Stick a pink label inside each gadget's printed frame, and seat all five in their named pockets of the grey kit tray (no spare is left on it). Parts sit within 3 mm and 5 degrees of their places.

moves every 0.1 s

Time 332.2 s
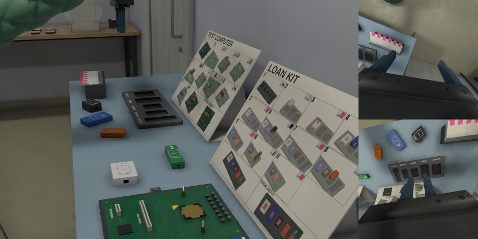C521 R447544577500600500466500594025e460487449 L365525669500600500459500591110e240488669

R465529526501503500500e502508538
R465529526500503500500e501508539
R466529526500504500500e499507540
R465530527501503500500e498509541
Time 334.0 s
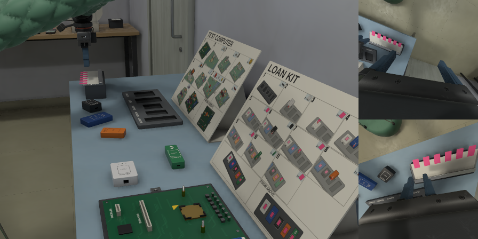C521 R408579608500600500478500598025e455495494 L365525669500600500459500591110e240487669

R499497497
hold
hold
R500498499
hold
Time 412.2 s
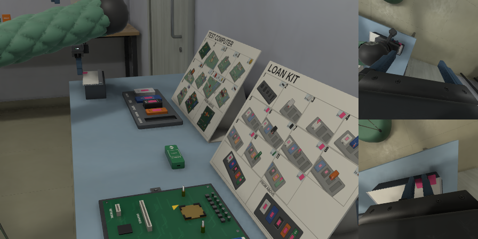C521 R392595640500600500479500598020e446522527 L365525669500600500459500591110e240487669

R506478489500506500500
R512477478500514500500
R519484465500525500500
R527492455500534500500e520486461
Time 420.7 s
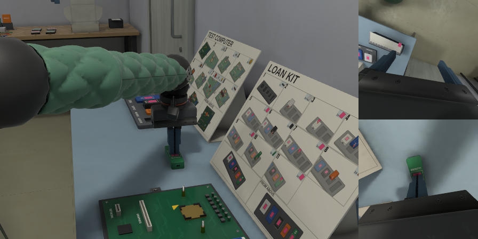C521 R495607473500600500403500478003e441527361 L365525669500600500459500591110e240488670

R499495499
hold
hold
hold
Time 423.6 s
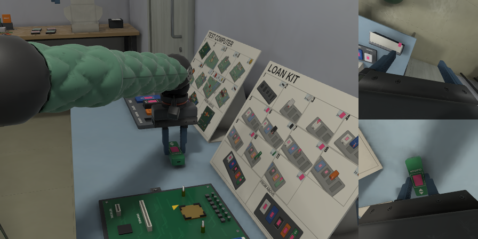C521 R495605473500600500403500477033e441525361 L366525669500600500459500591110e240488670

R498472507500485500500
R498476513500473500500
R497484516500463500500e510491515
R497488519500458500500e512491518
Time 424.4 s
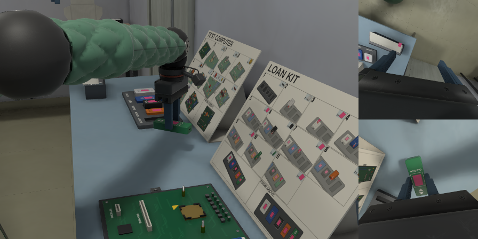C521 R493592487500600500467500406033e447519371 L365525669500600500459500591110e240488670

R497494521501457500500e512497519
R497495521501457500500e513499521
R497496521500458500500e513499521
R497497521500457500500e513499521
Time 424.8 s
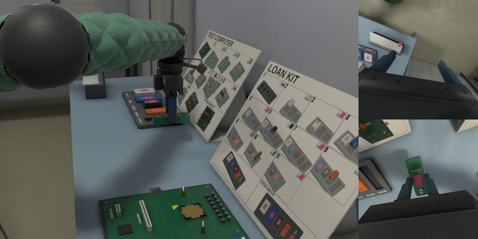C521 R492591497500600500529500404033e451518378 L365525669500600500459500591110e240488670

R497497521501456500500e512499521
R496497521501457500500
R496498521500458500500
R496499522500457500500
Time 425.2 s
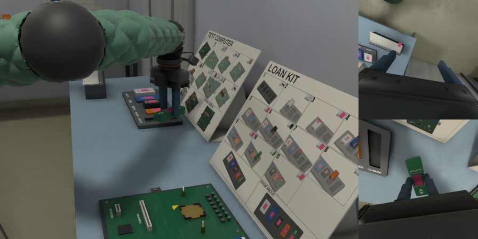C521 R491590506500600500580500440033e456518386 L365525669500600500459500591110e240488670

R497499522500456500500e512501523
R497500521501457500500e511500523
R497499520501458500500e510502521
R497500521500457500500e511504523
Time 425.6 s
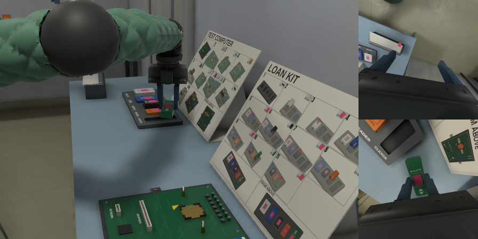C521 R490590516500600500600500499033e459518394 L365525669500600500459500591110e240488670

R497501521500456499500e511505524
R497502521500457500500e511505525
R497503521500457500500e510506523
R497503521501457500500e510507524
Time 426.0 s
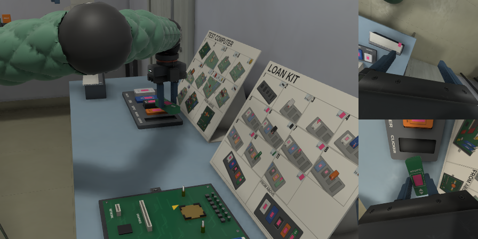C521 R489592525500600499580500560033e463520403 L365525669500600500459500591110e240488670

R497505520501458500500e509507522
R497506519500457500500
R497507519500457500500
R497508518500458500500
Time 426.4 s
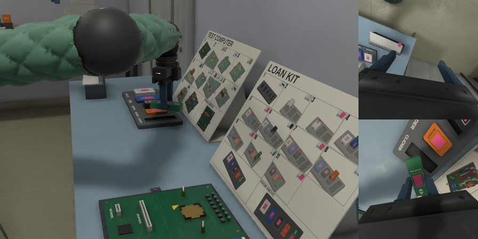C521 R488595534500600500529500596033e467523411 L365525669500600500459500591110e240488670

R497508517500462500500e507507521
R497506514500468500500
R498504511500474500500
R499502506501483500500
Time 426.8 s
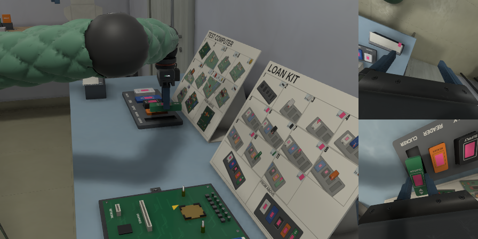C521 R487598541500600499481500598033e469525417 L365525669500600500459500591110e240488669

R499500503501491500500
R499499500500496500500
hold
hold
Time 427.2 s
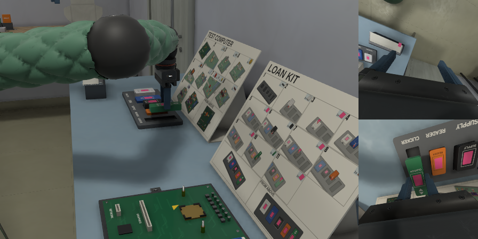C521 R487598542500600500473500596033e469526418 L365525669500600500459500591110e240488669

hold
hold
R500499498
hold
R500498498
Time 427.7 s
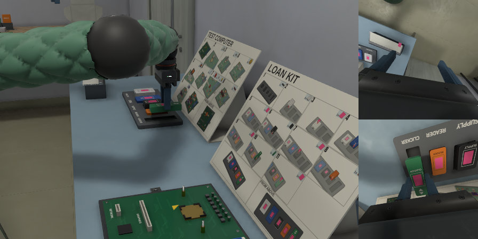C521 R487598542500600500473500596033e469526418 L365525669500600500459500591110e240488669

hold
hold
hold
R494504497
R490508496
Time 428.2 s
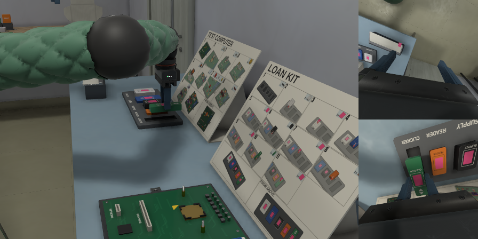C521 R486599541500600500473500596033e469526417 L365525669500600500459500591110e240488669

R489511496
R491510497501499500500
R494508498
R498506499
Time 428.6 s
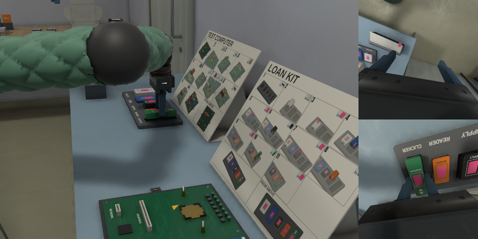C521 R483604540500600500472500596033e469528416 L365525669500600500459500591110e240488669

R500506499
R500507499e502502507
R500506499
R499505499
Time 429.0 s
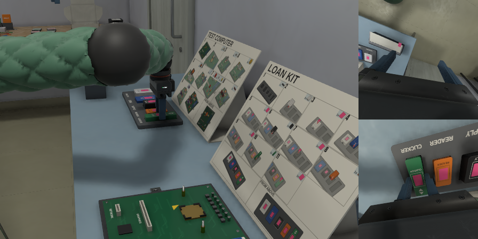C521 R483607541500600500472500596033e469529416 L365525669500600500459500591110e240488670

R499503499
hold
hold
R500500499500500500510
hold
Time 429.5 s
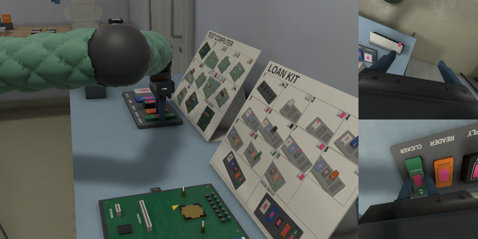C521 R483608541500600500472500596033e469529417 L365525669500600500459500591110e240488670

hold
hold
R499497498
R499489498
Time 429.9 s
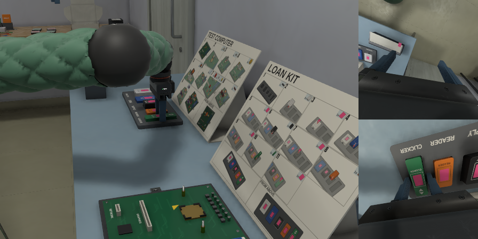C521 R483608540500600500472500596043e469529417 L365525669500600500459500591110e240488670

R499479499
R495468498
R489461497
R478457494e495480496
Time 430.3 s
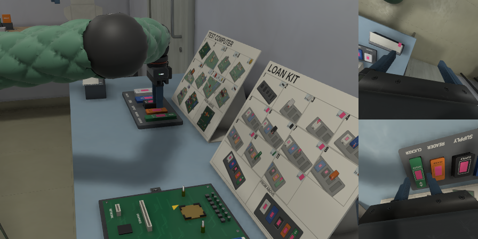C521 R480594540500600500472500596043e468525415 L365525669500600500459500591110e240488670

R470457492
R467457490
R468460490
R472467492
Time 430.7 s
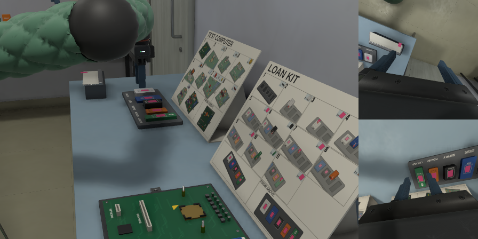C521 R466577536500600500472500596043e465516410 L365525669500600500459500591110e240488669

R479475494e497488500
R486483496e498490502
R492489497
R496495498
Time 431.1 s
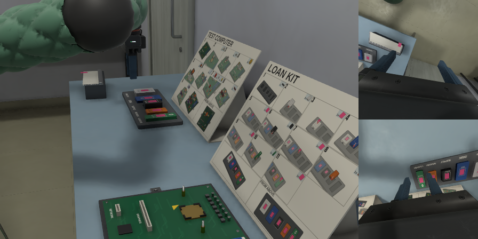C521 R461571535500600500472500596043e463511409 L365525669500600500459500591110e240488670

hold
hold
hold
hold
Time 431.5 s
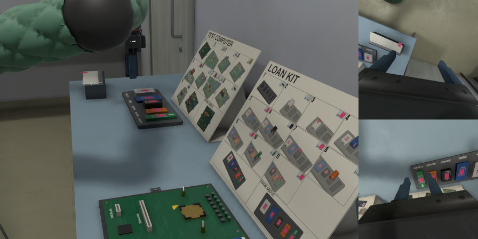C521 R461571535500600500472500596043e463511409 L365525669500600500459500591110e240488670

hold
hold
hold
hold
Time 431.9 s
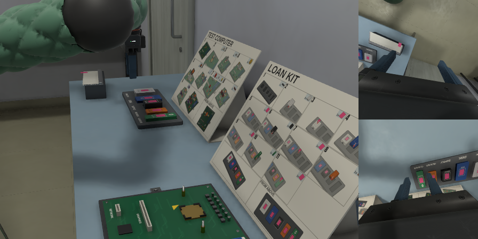C521 R461571535500600500472500596043e463511409 L365525669500600500459500591110e240488670

done
